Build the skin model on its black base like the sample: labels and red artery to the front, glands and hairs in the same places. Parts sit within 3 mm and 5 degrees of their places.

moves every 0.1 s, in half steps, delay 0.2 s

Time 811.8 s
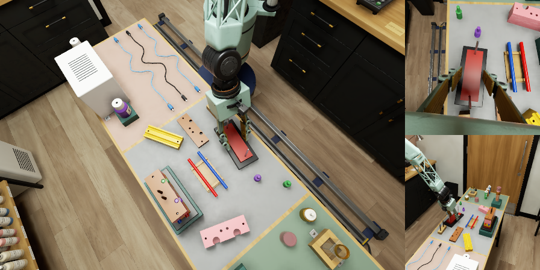C568 R519693322518592467412500453069e511515414

R455468485
R428474477504496502500
R414484474508492505500
R410492474515486509500
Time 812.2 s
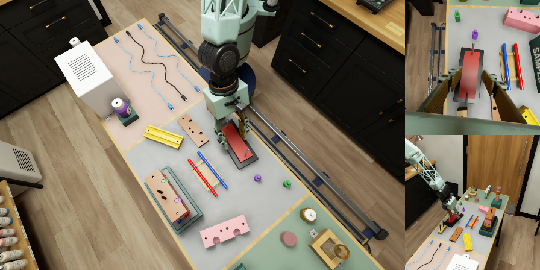C568 R513687320518593467412500452069e507513417

R416496480519480513500
R423496487521476517500
R431500493521476519500
R438500496520476521505
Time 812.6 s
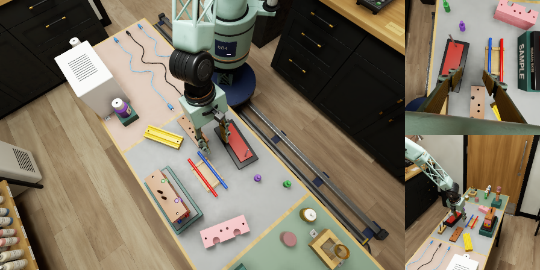C568 R497685316517596477417501444069e501516413

R442500500520474523500
R446500504520474523500
R446500506518474523500
R447500510518476525500
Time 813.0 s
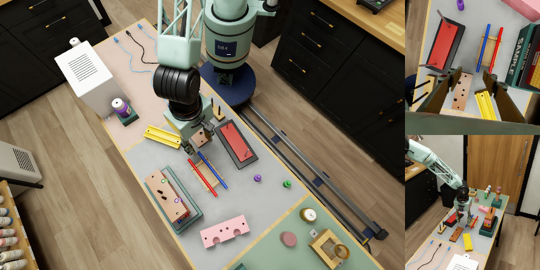C568 R482684315506600496431501428074e498523405

R447498514516474525500
R445500516516474527500
R439500520516474527500
R436502525514474527500
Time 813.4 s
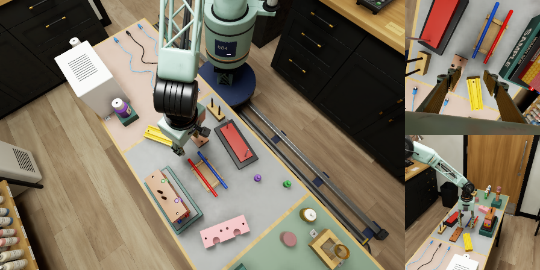C568 R470684318490599507445500416074e498526401

R430502533512476525500
R430500535508482522500
R438502532505488514500
R454504525503494508500
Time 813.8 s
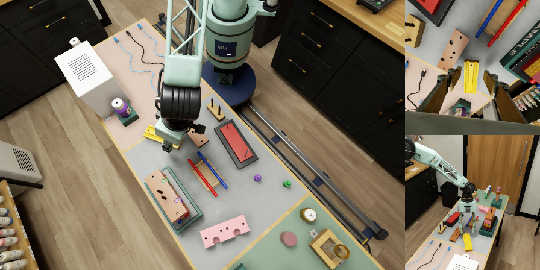C568 R456684323473595512460500408074e498526401

R471508518
R485506509
R494504504502500502500
hold
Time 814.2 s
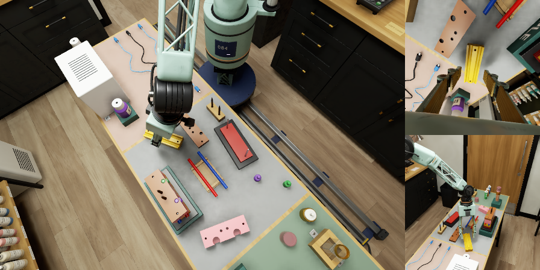C568 R446685328468594512463500407074e495526403

hold
hold
R500510502
R498524502
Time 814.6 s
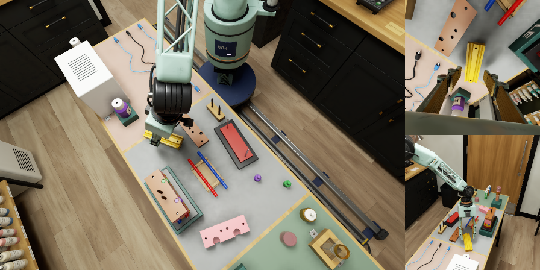C568 R446685328468594513463500407074e495526402

R498538500
R498544500
R500540500
R500532502
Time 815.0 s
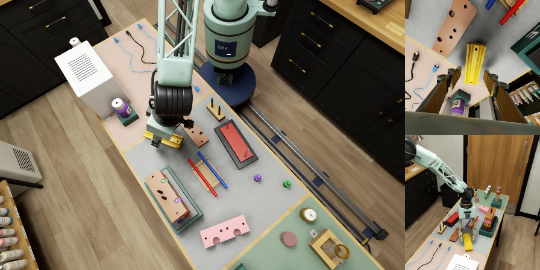C568 R446691328468594513463500407074e494529399

R500518500
R500508500498500500460
R500502500500500500460
R500500500500500500460
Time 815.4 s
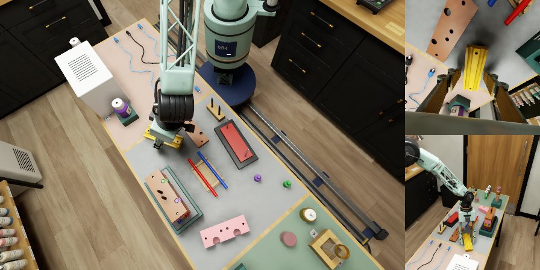C568 R446697329467594513463500407074e493532396

hold
hold
hold
R500500500500500500460
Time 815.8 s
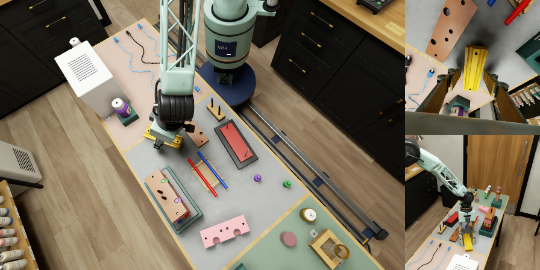C568 R446697329468594513463500407069e493532396

R500500500500500500490
R500498500500500500490
R504488500500500500490
R512476497
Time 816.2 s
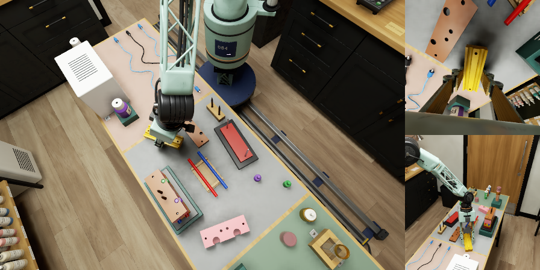C568 R446697329467594513463500407053e493532396

R536464493
R559456490500496500500
R575456487500482500500
R575460487500464500500
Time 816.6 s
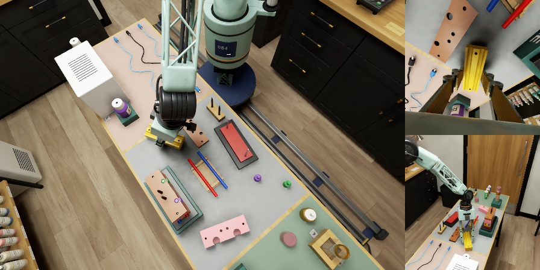C568 R450692328468594512464500407053e498528399

R565468489502448500500
R555474490502438498500
R547478491502436498500
R544478493500436498500
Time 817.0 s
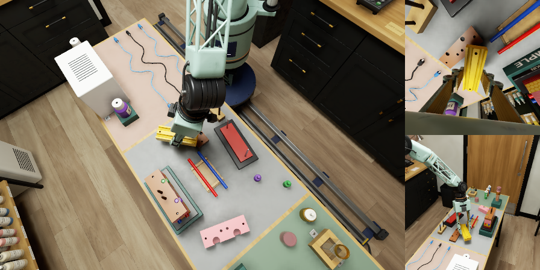C568 R464685325464593505487500401053e506522404

R544480493500436498500
R542480493500436498500
R540482493502438498500
R538480493502438496500
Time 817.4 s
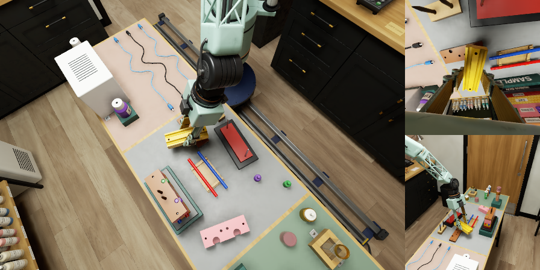C568 R475680323467593486539500408053e512514416

R536484493502440496500
R534484494500444498500
R530486494500450498500
R526486496500456498500
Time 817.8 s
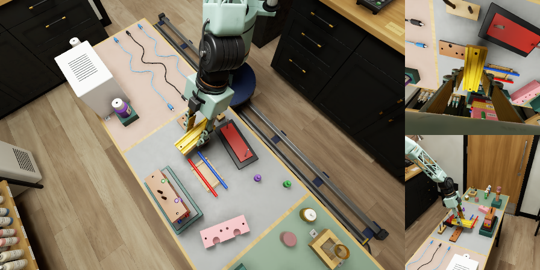C568 R483677322476594474575501434053e512509423

R524488496500460498500
R526490496500462498500
R524490496502462498500
R524490494502462498500
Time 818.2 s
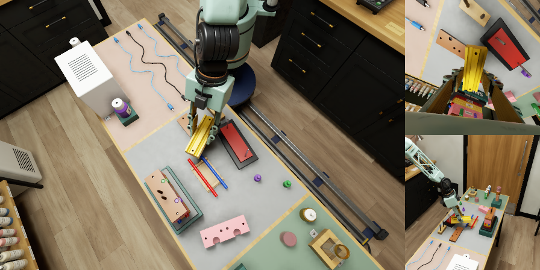C568 R488674321485593468591500459053e511507426

R524488494500464498500
R524488494498464500500
R526486496500462500500
R528486496500460498500
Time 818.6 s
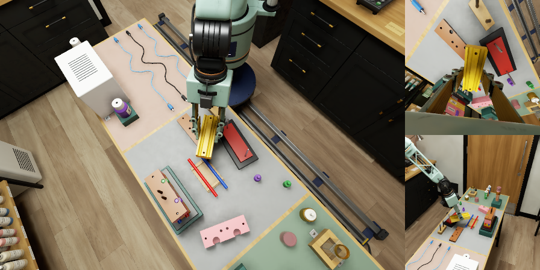C568 R493672320495594465599500488053e509506429

R532486496500458498500
R536486493500454498500
R542482493500450498500
R542480493500454498500
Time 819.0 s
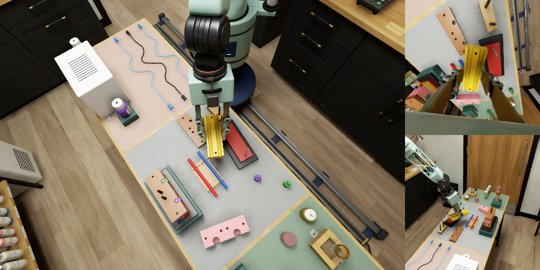C568 R499670319504594465599501513053e509506430

R540482495500464498500
R532488496500478498500
R522490496500490500500
hold
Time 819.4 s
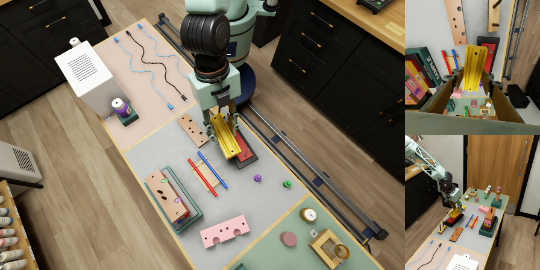C568 R508666318515594469589500545053e509506429

R504496500
R500498500500500498500
hold
hold
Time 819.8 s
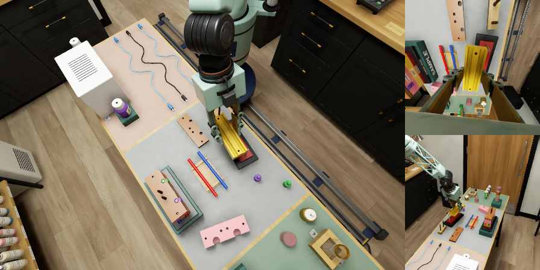C568 R510665317516594469588500547053e509506429

R512502505
R525504512
R539506517
R544506521
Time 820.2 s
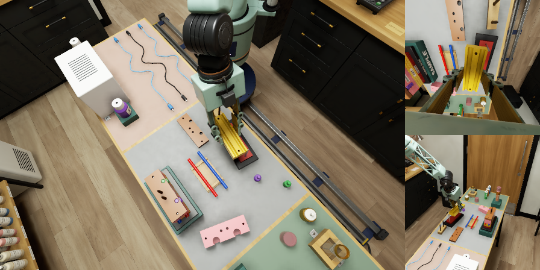C568 R511666318517594469588499547053e510506429

R535508516
R519508509
R504510504
R500512502
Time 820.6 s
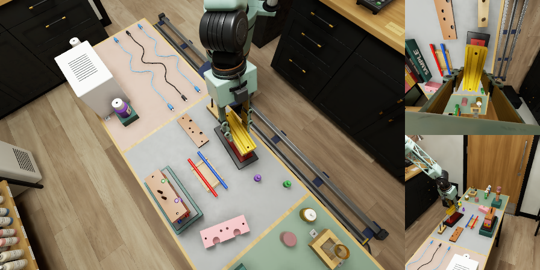C568 R519667321516594469588501547053e514505431

R500520500
R500528500
R500538500
R500544500
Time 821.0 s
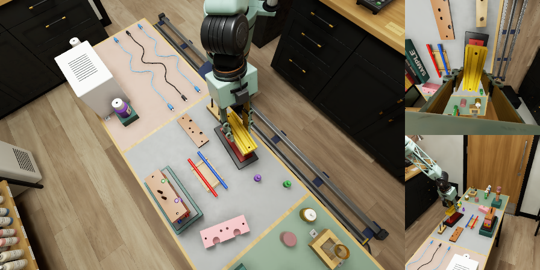C568 R519670322517594469588500547053e513506429

R500546500
R500548500
R500544500
R500540500
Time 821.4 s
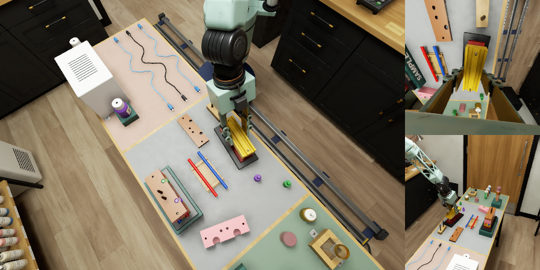C568 R519679321517594469588500547053e513509423

R500528500
R500514500
hold
hold
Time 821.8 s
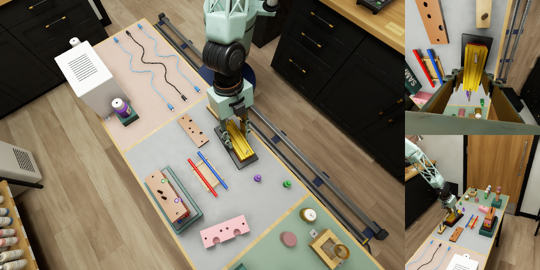C568 R519688321517593469588500547053e512513417

hold
R500502500500500500515
hold
hold
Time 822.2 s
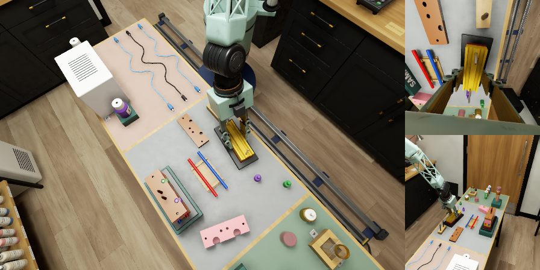C568 R519688321517594469588500547053e512513416

hold
hold
hold
R500492500
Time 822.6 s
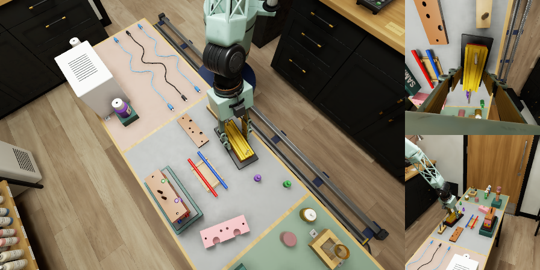C568 R519688321517594469588500547069e512513416

R500478500
R491460493
R478446477
R457454455500496500461
R437480434500492500500
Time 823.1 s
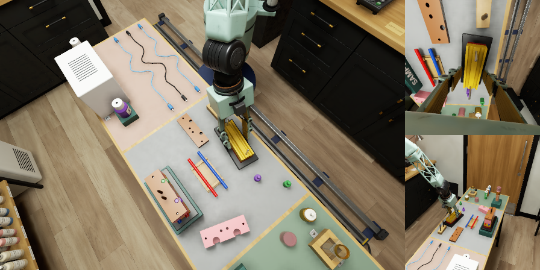C568 R518683320517594469588500547069e512511420

R424506419500488500500
R422516413498486498500
R424520417496486498500
R428524421496486498500
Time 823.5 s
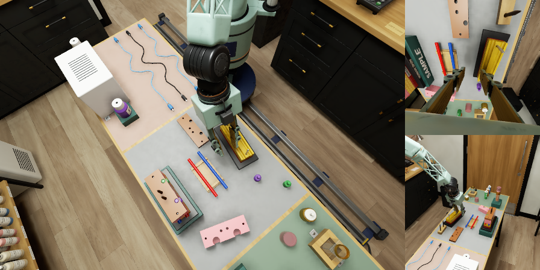C568 R505679306519594471585499553036e503518411

R437522430496490500500
R448522442494494500500
R463518459
R476514476
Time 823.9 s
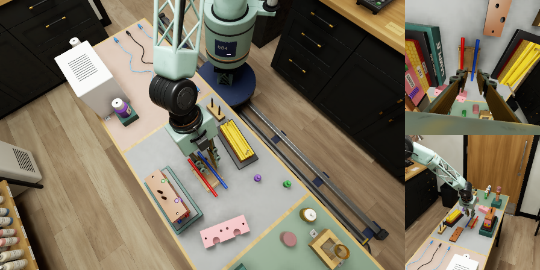C568 R492683293523594473580498560030e495526402

R489510489
R498504496
hold
hold
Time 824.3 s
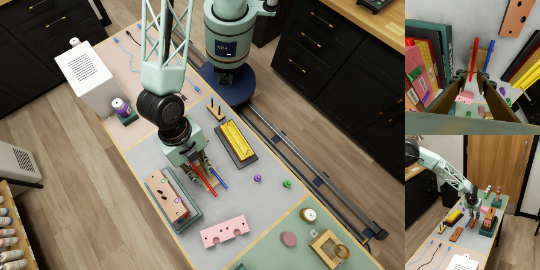C568 R486686286523593472579499561030e491531398

R500500500500500502500
hold
hold
hold
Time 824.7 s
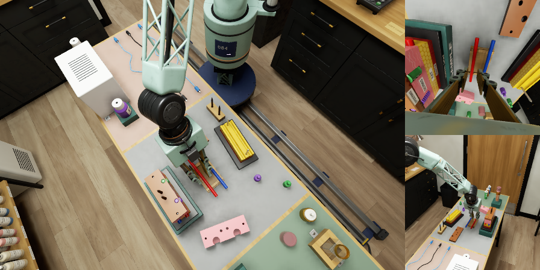C568 R487686286522593471579500561030e492531398

R500514498
R500528498
R500538498
R500536500
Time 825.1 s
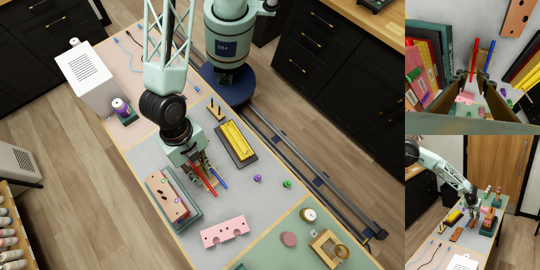C568 R487689286522593471579500561030e491532396

R500526500
R500514500
R500502500
hold
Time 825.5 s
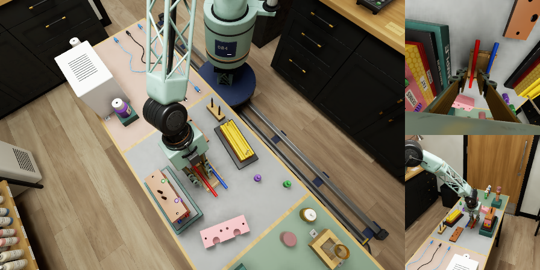C568 R487694286522593471579500561030e491535394

hold
R500500500500500500470
hold
hold
hold
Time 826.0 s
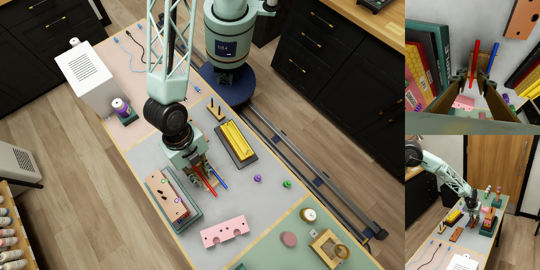C568 R487694286522593471579500561027e491535394

hold
hold
R500494500
R500486500
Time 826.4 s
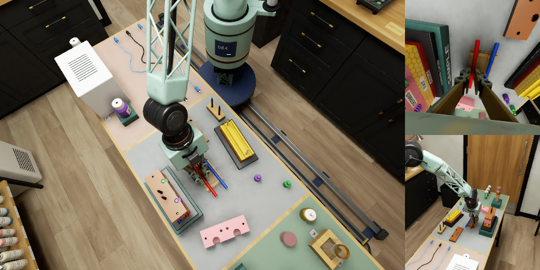C568 R487694286522593471579500561010e490535394

R504470506
R511454511
R524438522
R539430537
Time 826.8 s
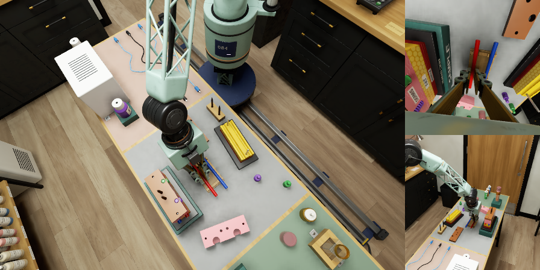C568 R487692286522593471579500561010e491533395

R550426549502502500500
R556426554502504500500
R558430554502506498500
R558432556504506498500
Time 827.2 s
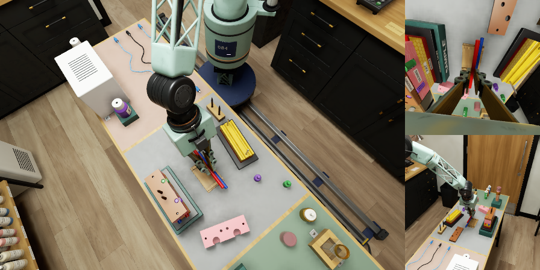C568 R495676295521593469580501560010e499519410

R558432556504506498500
R558434558504506498500
R562442560504508498500
R565456562502508500500
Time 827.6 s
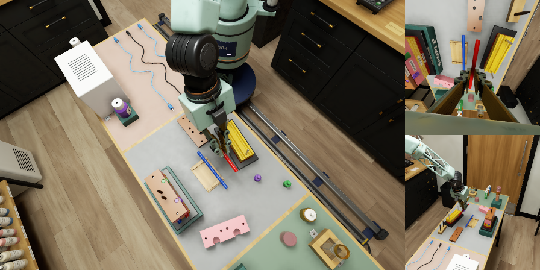C568 R507661306520593468583501555010e508508426

R560494556502506500500
R547544545502506498500
R530584528
R517592517502504498500
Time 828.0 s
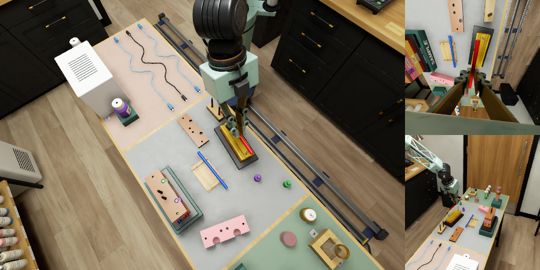C568 R519654318517593467586502551010e514502436

R507580508
R504566504
R500548502
R500530502
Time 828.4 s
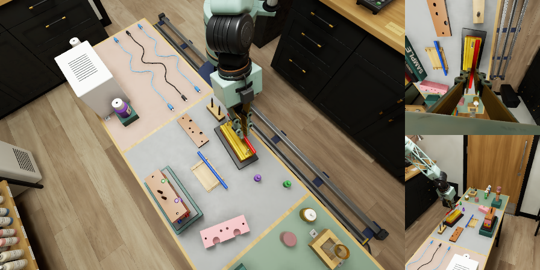C568 R523672322517593467588500548010e515506428

R500516502
R500506500
hold
hold
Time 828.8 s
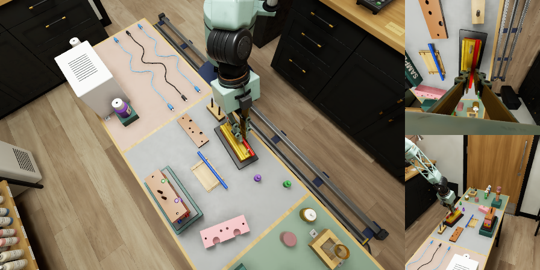C568 R523680322517593468588500548010e515509423

hold
R500506500
R500512500
R500514498
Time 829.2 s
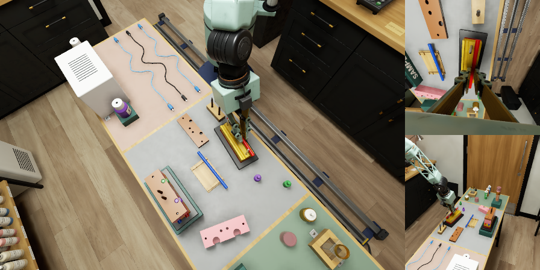C568 R523680322517593468588500548010e515509423

R500512500
R500508500
R500506500
hold
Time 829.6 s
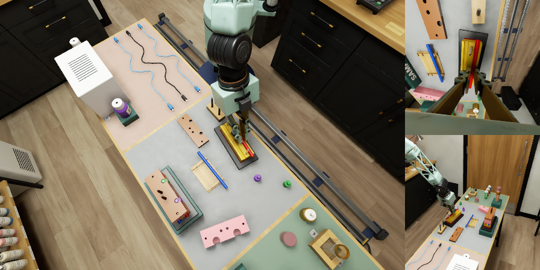C568 R523682322517593467588500548010e514510421

hold
hold
R500500500500500498510
R500500500500500498507
hold
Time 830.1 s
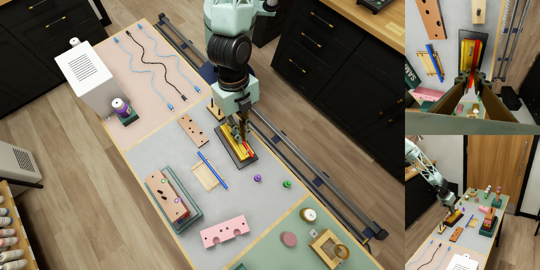C568 R523683322517593468588500548010e514510421

hold
R500500500
R500488500
R496474494
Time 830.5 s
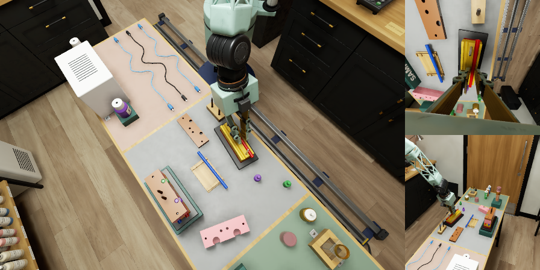C568 R523683322518593467588500548018e514510421

R474470474500498500500
R448480448500496500512
R431500429502490500500
R424514423502486500500
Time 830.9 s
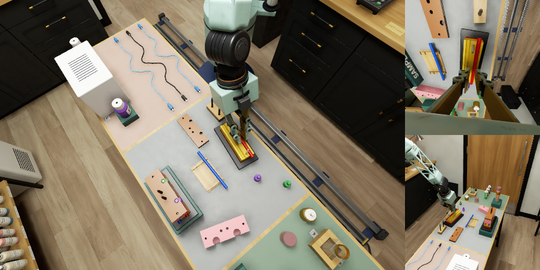C568 R520678318518593468587500549018e511510421

R424526423500484502500
R431528431498484502500
R444526440496490502500
R457524453496494500500
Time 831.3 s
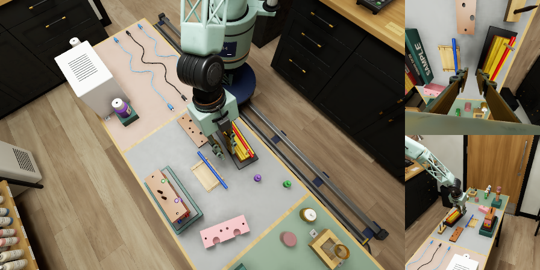C568 R505681303521594472582499558030e501520408

R474518470
R485512483
R494506494
hold
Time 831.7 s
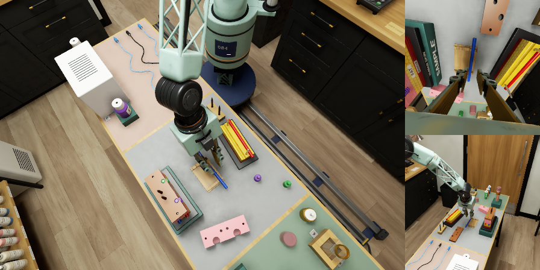C568 R496685294523593473579498562030e496526401

hold
hold
R502514498
R502528498
